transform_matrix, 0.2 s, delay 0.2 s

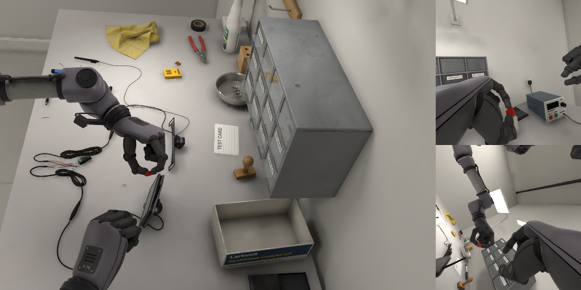R 400 -86 263, 60 63 -49, -4 64 77, 10, tips 15 29 124, 22 64 126, 5 44 74, -11 40 66, -27 38 59. L 443 78 211, 25 -67 -69, -83 22 -51, 5, tips 16 -32 108, 22 -58 110, 5 -45 63, -12 -43 56, -28 -40 51. Base. Camera 421 -500 934, 18 67 -72, 98 -12 14
right matrix: -0.799 -0.040 0.601 0.400 0.441 0.640 0.629 -0.086 -0.409 0.767 -0.493 0.263; gripper: 0.010; thumb: 0.015 0.029 0.124; index: 0.022 0.064 0.126; middle: 0.005 0.044 0.074; ring: -0.011 0.040 0.066; little: -0.027 0.038 0.059
left matrix: -0.498 -0.830 0.251 0.443 -0.705 0.220 -0.674 0.078 0.504 -0.513 -0.695 0.211; gripper: 0.005; thumb: 0.016 -0.032 0.108; index: 0.022 -0.058 0.110; middle: 0.005 -0.045 0.063; ring: -0.012 -0.043 0.056; little: -0.028 -0.040 0.051
base: 0.000 0.000 0.000

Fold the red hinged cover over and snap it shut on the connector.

right matrix: -0.801 -0.034 0.598 0.396 0.444 0.636 0.631 -0.092 -0.402 0.771 -0.494 0.265; thumb: 0.014 0.028 0.125; index: 0.022 0.063 0.125; middle: 0.005 0.044 0.073
left matrix: -0.265 -0.938 0.221 0.405 -0.900 0.159 -0.406 0.169 0.346 -0.307 -0.887 0.195; gripper: 0.000; thumb: 0.018 -0.041 0.104; index: 0.021 -0.048 0.104; little: -0.027 -0.040 0.051
